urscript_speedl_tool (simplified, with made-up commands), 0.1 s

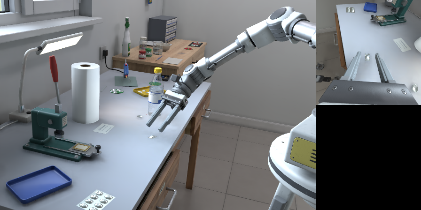R 26 455 1021, -53 60 -60, -75 0 66, 44. Camera 494, 3 35 94, 100 -7 0

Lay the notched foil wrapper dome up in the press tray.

speedl(in_tool([-0.021, -0.008, 0.056, 0.00, 0.00, 0.00]), a=5)
rq_move(169)
